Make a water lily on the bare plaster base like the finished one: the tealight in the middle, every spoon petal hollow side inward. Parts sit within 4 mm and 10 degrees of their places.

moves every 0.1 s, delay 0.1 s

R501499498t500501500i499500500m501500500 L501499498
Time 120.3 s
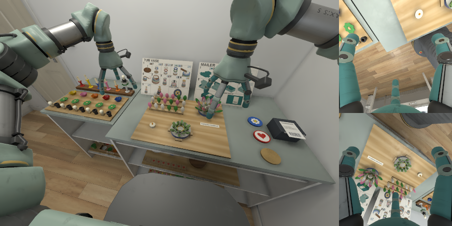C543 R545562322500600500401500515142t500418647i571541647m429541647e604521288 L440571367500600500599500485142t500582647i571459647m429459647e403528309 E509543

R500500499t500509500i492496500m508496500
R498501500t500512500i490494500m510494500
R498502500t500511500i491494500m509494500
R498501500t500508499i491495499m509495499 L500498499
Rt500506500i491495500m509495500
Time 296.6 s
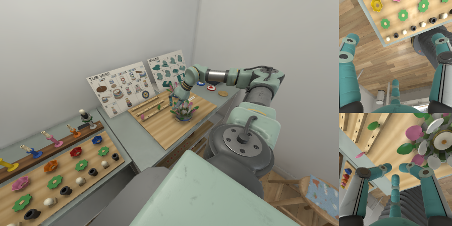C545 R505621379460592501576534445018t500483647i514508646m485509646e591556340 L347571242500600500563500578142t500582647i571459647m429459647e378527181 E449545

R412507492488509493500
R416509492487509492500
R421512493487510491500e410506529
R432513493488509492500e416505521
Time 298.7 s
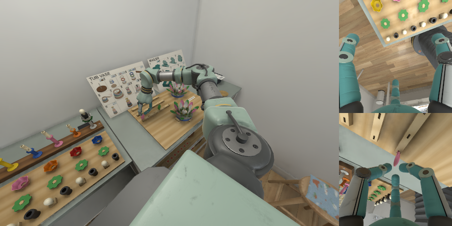C545 R458631375474595483568506427018t500483647i514508646m485509646e539561360 L347571242500600500563500578142t500582647i571459647m429459647e379527180 E449545

R501513499502499502500
R501519499
R500519500t500504500i497498500m503498500
R500516500t500505500i496498500
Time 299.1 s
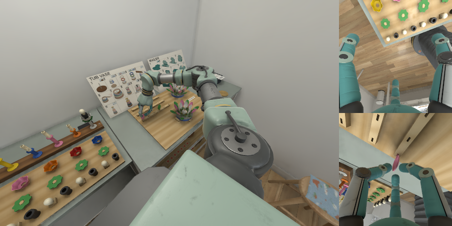C545 R458635375472595484568508427018t500483647i514508646m485509646e539563359 L347571242500600500563500578142t500582647i571459647m429459647e379527180 E449545

R500511500t500505500m504498500
R500506499t500505500i496498500m504498500
Rt500505500i496498500m504498500
Rt500501500i500499500m500499500
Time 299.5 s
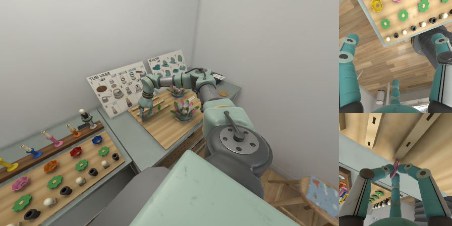C545 R458639375472595484568508427009t500488647i510507647m489507647e539565359 L347571242500600500563500578142t500582647i571459647m429459647e379527180 E449545

R501499499t500505497i494496496m506496496
Rt500510494i489492492m512492492
R501498499t500514492i485490490m515490490
R501491499i488491492m512491492
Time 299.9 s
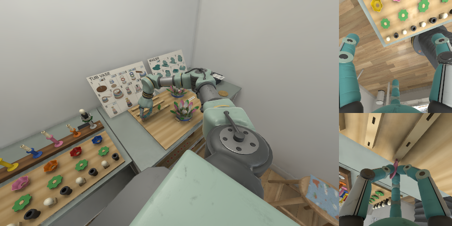C545 R458639375472595484568508427004t500489647i507506645m492506645e539566359 L347571242500600500563500578142t500582647i571459647m429459647e379527180 E449545

R502483498
R506477497501500500500i491491494m510491493
R512476496502502501500
R523478493506505501500
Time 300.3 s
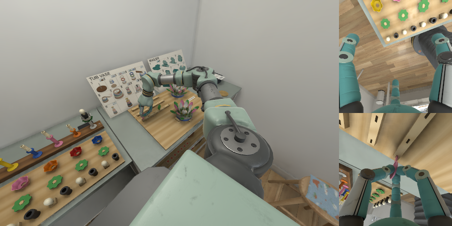C545 R459635375472595485568508427003t500489646i506506644m493506645e540564359 L348571242500600500563500578142t500582647i571459647m429459647e379527180 E449545

R536480491509510502500
R552481488512513503500t500514492i492490493m510490493
R566481486513515504500
R577481484513515505500
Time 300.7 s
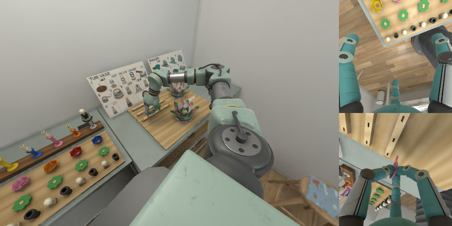C545 R470629373469595497560517422003t500489646i506505644m493506645e554560358 L348571242500600500563500578142t500582647i571459647m429459647e379527180 E449545

R583481483513515505500
R585483483513515505500i493489494m509489493
R586485483513514505500
R586489485513514506500e580490433
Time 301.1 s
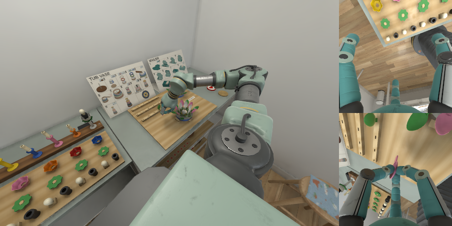C545 R496623369465592517545533417002t500489647i506505644m493505645e582558346 L347571242500600500563500578142t500582647i571459647m429459647e378527180 E449545

R584492486513515507500e574493425
R577498489513515508500
R566505493512514508500
R550515500510511506500
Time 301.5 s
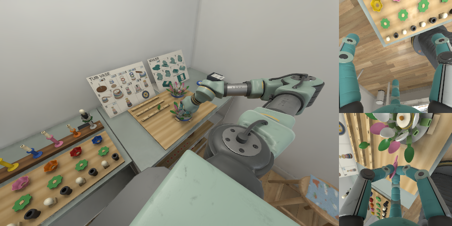C545 R522621367462585536528548417002t500489647i506505645m493505645e607555323 L347571242500600500563500578142t500582647i571459647m429459647e378527181 E449545

R534522506507507504500i494490495m508489494
R519523510504504502500
R509521511
R503513508
